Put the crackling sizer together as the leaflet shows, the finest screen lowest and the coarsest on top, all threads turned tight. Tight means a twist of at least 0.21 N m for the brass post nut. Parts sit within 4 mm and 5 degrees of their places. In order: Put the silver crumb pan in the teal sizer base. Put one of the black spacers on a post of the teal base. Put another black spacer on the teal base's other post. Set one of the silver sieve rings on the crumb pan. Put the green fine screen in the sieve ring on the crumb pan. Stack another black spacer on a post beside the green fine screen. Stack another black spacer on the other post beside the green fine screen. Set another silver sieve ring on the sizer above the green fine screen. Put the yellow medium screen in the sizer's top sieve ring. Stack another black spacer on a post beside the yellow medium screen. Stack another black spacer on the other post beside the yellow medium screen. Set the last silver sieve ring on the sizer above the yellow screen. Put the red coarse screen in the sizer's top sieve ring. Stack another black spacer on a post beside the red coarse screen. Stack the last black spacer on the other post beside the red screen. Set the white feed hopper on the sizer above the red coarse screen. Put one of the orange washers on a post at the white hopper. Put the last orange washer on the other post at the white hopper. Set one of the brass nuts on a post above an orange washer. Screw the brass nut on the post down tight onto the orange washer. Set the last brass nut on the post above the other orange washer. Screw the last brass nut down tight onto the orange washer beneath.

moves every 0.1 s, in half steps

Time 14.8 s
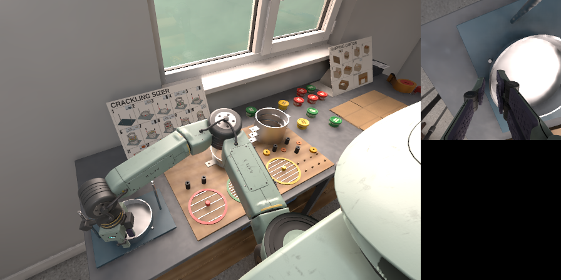C543 R441669319499600502484498599019e516600368

R520424517497500510500
R533414528498500514500
R538408534496500515500
R540404537498500517500e594486512
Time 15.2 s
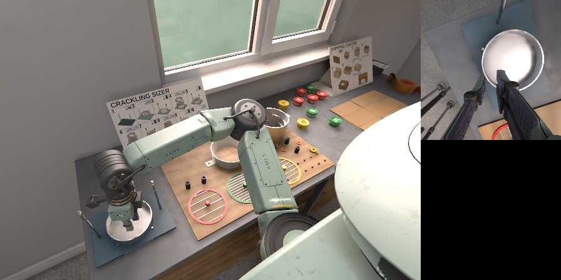C543 R448651325488599500485498599019e531594370

R540408537498500517500
R544412539496500518500
R551416545496498518500
R559434553496498518500
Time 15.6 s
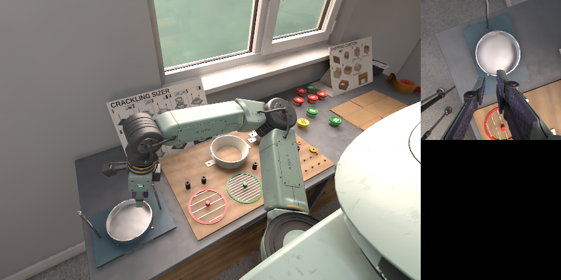C543 R458632334475597498484498599019e551594371

R569456563496500518500
R577482570496500518500
R579504573496500518500
R577528570495498516500
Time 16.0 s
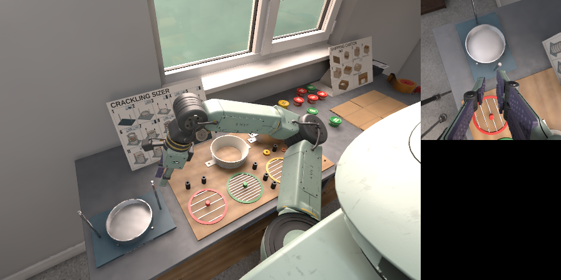C543 R474630349461592495485498599019e576606369

R573546565495498516500
R569558563496500518500
R566562558498500517500
R566566558498500517500
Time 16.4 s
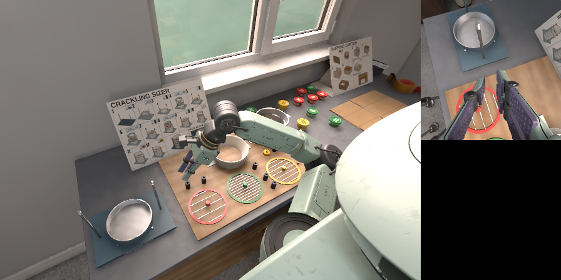C543 R486640360451587493484499599019e597629361

R566566558498500517500
R566564558498500517500
R565564557496500515500
R561562555496500515500
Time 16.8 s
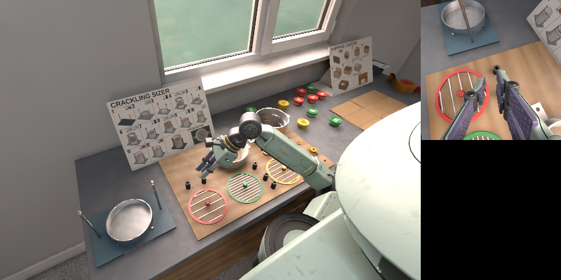C543 R502656374439578490484500599019e608650346

R558560551496500515500e515578439
R544544539498500511500
R532530529500500507500
R515516514
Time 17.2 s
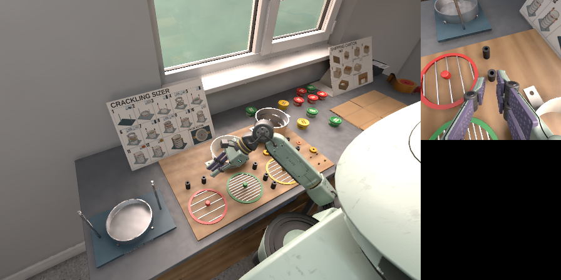C543 R510664381432573489483500599019e610663336

hold
R500500500
hold
hold
hold
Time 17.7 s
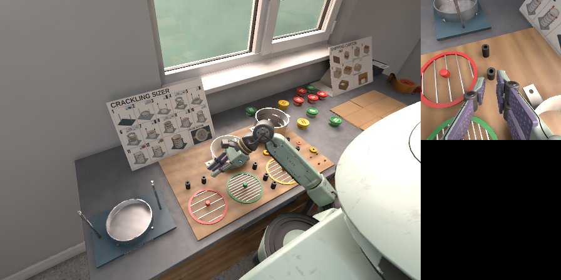C543 R510664381433573489483500599019e611663335

R489512498498500501509
R478524497
R466534495
R465536494
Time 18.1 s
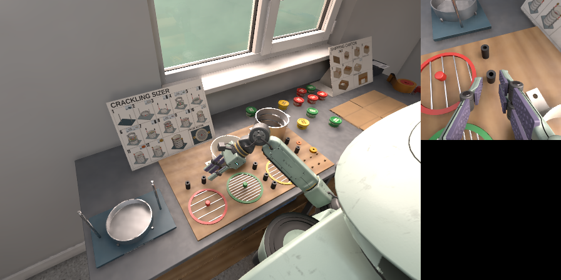C543 R506669381432573488483500599028e609666336

R468534494
R475526496
R486516498
hold
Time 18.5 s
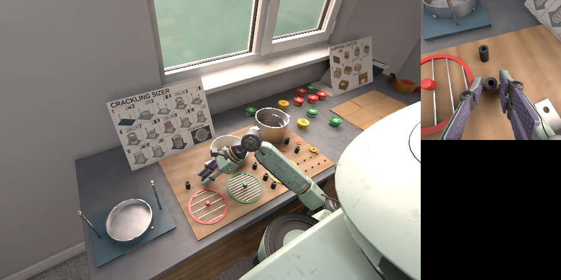C543 R501674380432573488483500599028e606669336

hold
hold
hold
R500500500500500500484
hold
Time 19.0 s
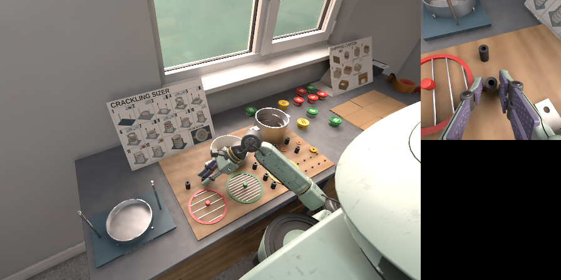C543 R501674380432573488483500599025e606669336

hold
hold
hold
hold
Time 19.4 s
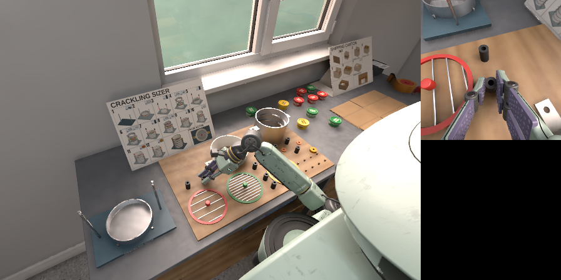C543 R501674380432573488483500599017e606669336

R500500500500500500493
hold
hold
hold
R500496500500500500504
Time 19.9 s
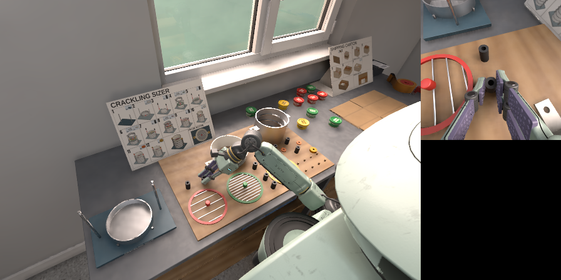C543 R501674380432573488483500599017e606669336

R500482500
R496464498500502500500
R481450494500508500500
R463440490500518500500
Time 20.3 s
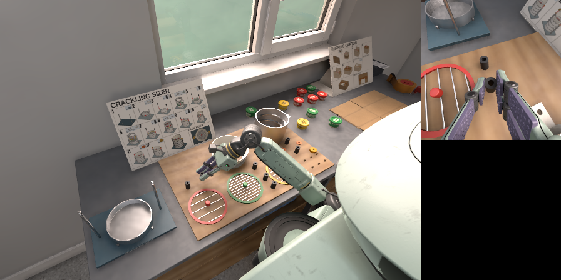C543 R499666379432573491488500599017e606665339

R440432483500526500500
R425426476500530500500
R416424471500532500500
R416426468501532502500e454430569
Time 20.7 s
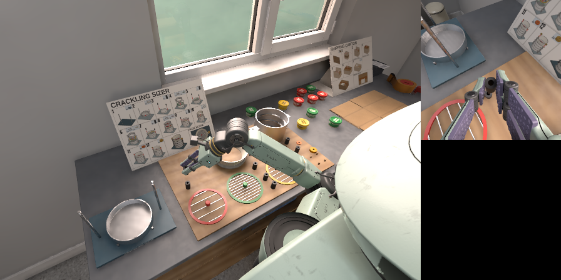C543 R483651374433574506509500600017e602652351

R415426463500532503500e443424570
R417428459500532503500e427412569
R418434457501534502500
R416440451501534502500
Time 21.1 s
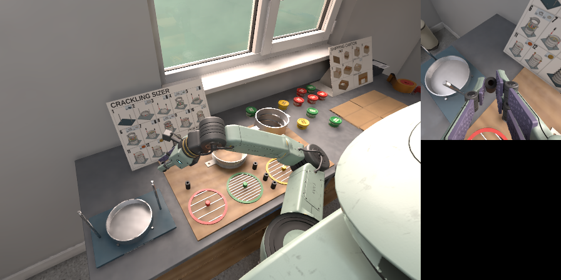C543 R465636365436573522533500594017e587634366

R413450443500534503500
R413464437498532501500
R414474432500532500500
R415482426500532500500
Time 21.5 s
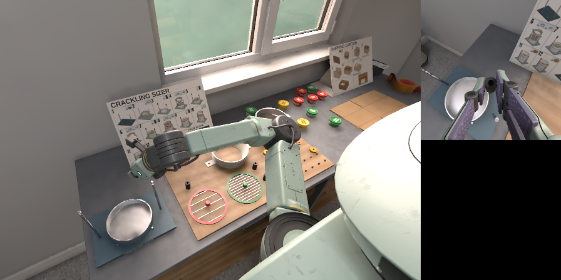C543 R447629352443574537554500584017e560611374

R417486419501534502500
R421488414501534502500e335424473
R427488412500532500500
R430488410498532501500
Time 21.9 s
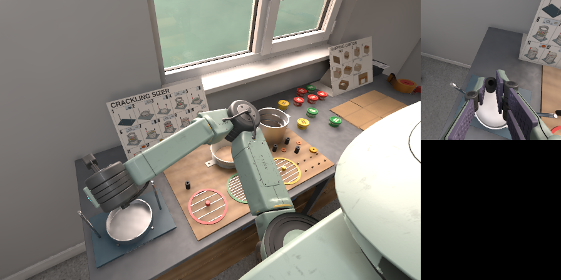C543 R431626334454573550573500569017e526594369

R436490411500530500500
R444496415500528500500
R459504431501524502500
R476512455501516502500
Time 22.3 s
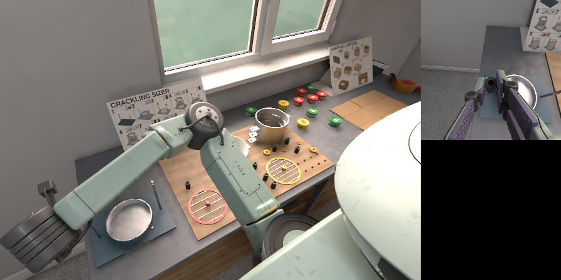C543 R420626318464573558585499553017e500586354

R490512480
hold
hold
hold
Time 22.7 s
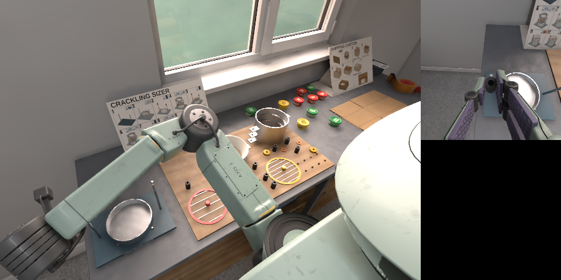C543 R419627316464573559585500552017e497586351

R492500513
R483502528
R481502534
R483504530
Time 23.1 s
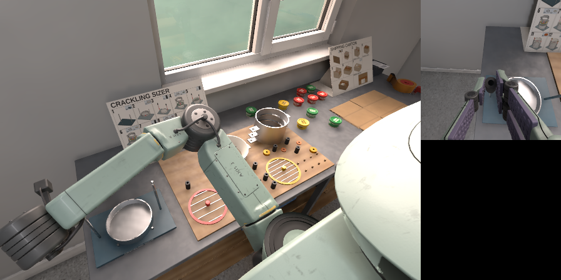C543 R416627321465573558585500552017e498587353

R489508518
R496514508
R501518502
R500520500
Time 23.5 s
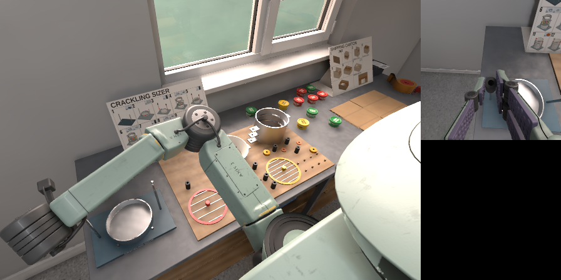C543 R416631323464573558585500552017e498588354

R500530500
R500542500
R500560500
R499578498
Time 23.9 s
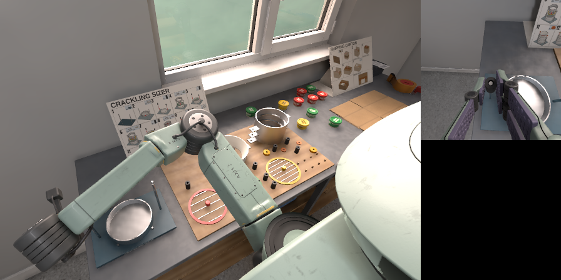C543 R415641323464573559585500552017e497592355

R500584500e487546510
R500584500
R500584500498500501500
R500584500
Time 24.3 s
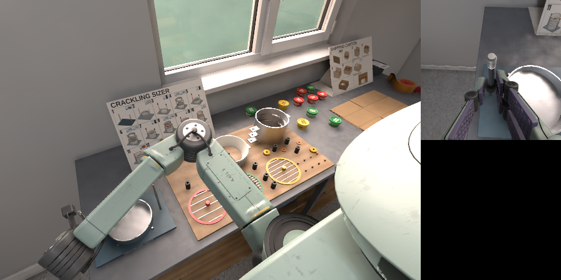C543 R415659323464573558585500552017e494601356

R500580500
R500570500
R502554499
R502532499
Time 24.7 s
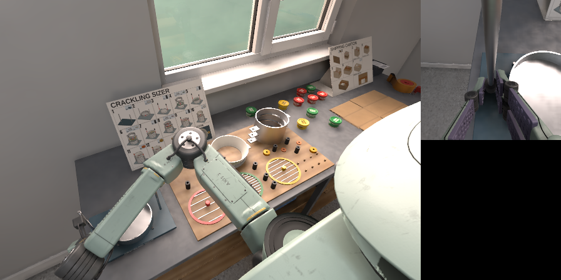C543 R416672323464573558585500552017e492608357

R502516499
hold
hold
R500502500499500498510
R500502500499500498508
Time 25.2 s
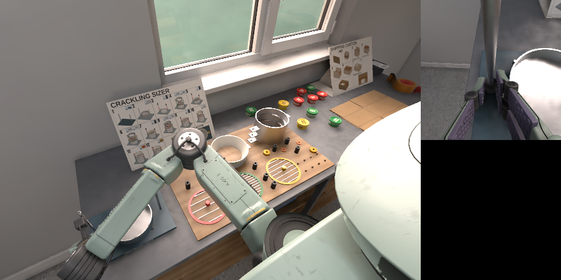C543 R416673323464573558585500552017e492609357

hold
hold
hold
hold
R502492493
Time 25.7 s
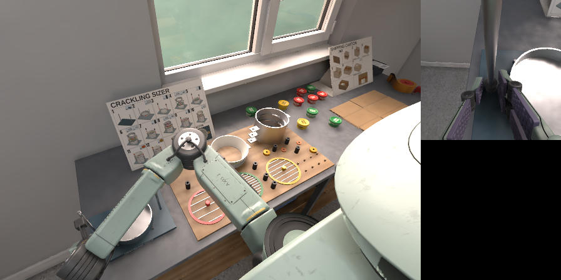C543 R416674323465573558585500552025e492610357

R510478483
R515458474
R518440471500498500500
R515420476500494500500
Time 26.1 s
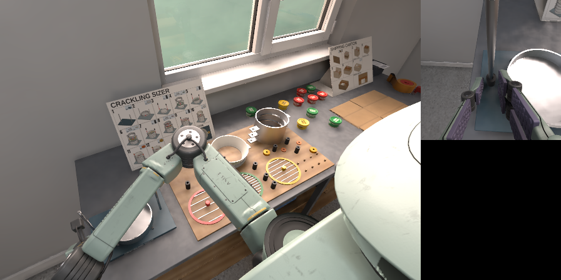C543 R418665318464573558585500553025e492606356

R510402490500488500500
R506388498500484500500
R504386505500484500500
R508392514500484500500
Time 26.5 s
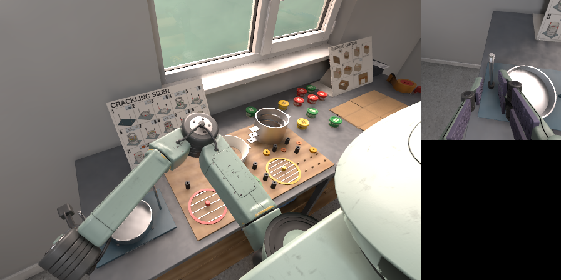C543 R420643317458573554579500561025e499595357

R517408530502484499500
R534434549502484499500
R549462573500484500500
R563484588500484500500
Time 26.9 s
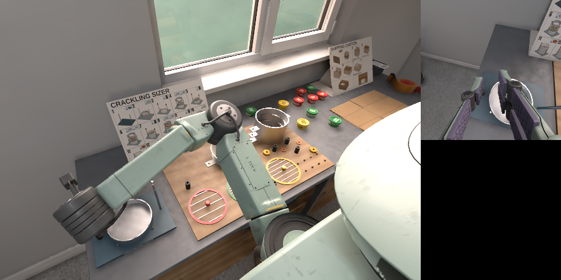C543 R427628327452573548571500570025e516591364

R569500589500484500500
R572508586500484500500
R576510588500484500500
R578510584500484500500
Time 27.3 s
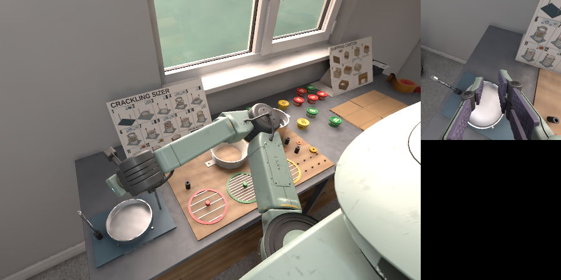C543 R442629345447573542562500578025e545601373

R581512582500484500500
R582516576500484500500
R585520574500484500500e629584476
R588524571500484500500
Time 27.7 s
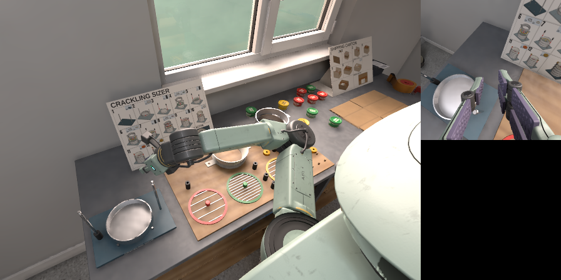C543 R459632362442573536552500585025e575617371

R590526567500484500500
R592528563502484499500
R595528561502484499500
R599528556499484498500
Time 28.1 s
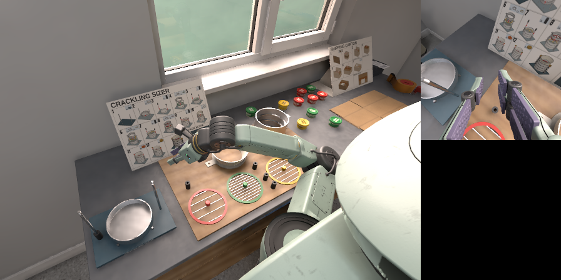C543 R478638375438573529542500591025e597633360

R602526553499484498500
R600526547499484498500
R602528546502482499500
R600528540502482499500e536554438
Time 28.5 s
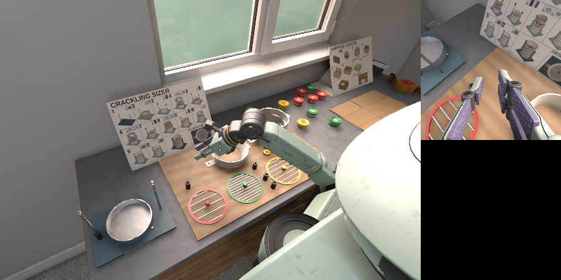C543 R497643384435573522532501595025e611646344

R606528538499484498500
R610528533499484498500
R610528530500484497500
R606528525500484497500
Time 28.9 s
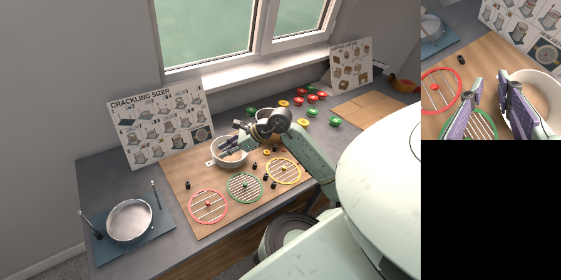C543 R522649393433573513519500598025e617655332

R610528523499484498500
R612528519499482498500
R609530516500482497500
R607536513500484497500
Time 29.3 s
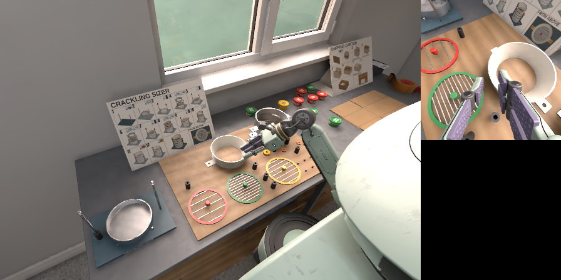C543 R546655397432573505507500600025e620658324

R599542509499486498500
R584540505499486498500e516488478
R561532505500490497500e518478481
R537520502500494497500e513484488
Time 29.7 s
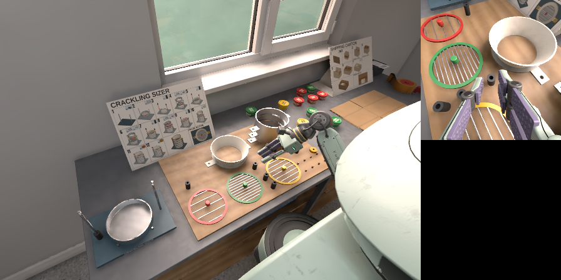C543 R563663398431573498497500600025e623657320

hold
R503502500
hold
hold
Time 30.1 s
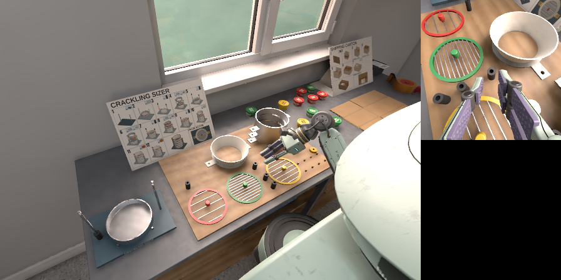C543 R565664398432573497496500600025e624656319

R488514501500500500503
R476526501
R466536498
R466536498
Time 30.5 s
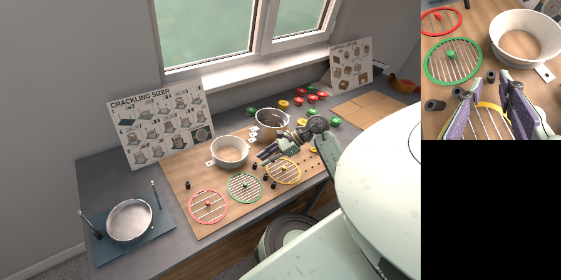C543 R561669398432573497496500600028e622659319

R467534500
R474526499
R484516499
hold
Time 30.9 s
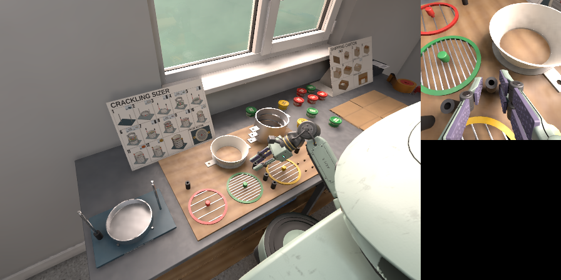C543 R556674398432573497496500600028e620663319

hold
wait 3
R503500500
hold
hold
